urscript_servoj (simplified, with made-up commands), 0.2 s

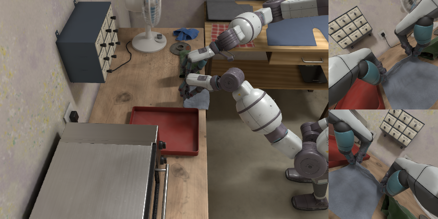R joints 75 45 -60 110 18 -55 53, 809 -115 890, 37 9 -92, 89 24 38, 0, tips 19 48 153, 26 63 155, 6 62 155. L joints 54 15 -28 108 9 -67 21, 809 29 893, 37 -10 -92, -89 24 -39, 0, tips 19 -51 154, 32 -62 155, 5 -63 154. Torso joints 438. Base. Camera 791 1004 1855, 9 -67 -74, -100 -9 -4
right: servoj([1.3154, 0.7819, -1.0479, 1.9166, 0.3204, -0.9525, 0.9170])
right: rq_move(255)
right: set_thumb([0.019, 0.048, 0.153])
right: set_index([0.026, 0.063, 0.155])
right: set_middle([0.006, 0.062, 0.155])
left: servoj([0.9456, 0.2648, -0.4874, 1.8912, 0.1485, -1.1716, 0.3606])
left: rq_move(255)
left: set_thumb([0.019, -0.051, 0.154])
left: set_index([0.032, -0.062, 0.155])
left: set_middle([0.005, -0.063, 0.154])
set_torso([0.438])
set_base([0.000, 0.000, 0.0000])

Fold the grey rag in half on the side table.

right: servoj([1.2588, 0.8089, -1.0286, 1.9813, 0.2309, -0.9381, 0.9725])
right: set_thumb([0.023, 0.070, 0.145])
right: set_index([0.028, 0.046, 0.148])
right: set_middle([0.006, 0.054, 0.151])
left: servoj([0.8924, 0.2795, -0.4947, 1.9578, 0.0914, -1.1407, 0.3950])
left: rq_move(254)
left: set_thumb([0.024, -0.074, 0.145])
left: set_index([0.029, -0.047, 0.149])
left: set_middle([0.006, -0.056, 0.150])
set_base([0.000, 0.000, 0.0001])
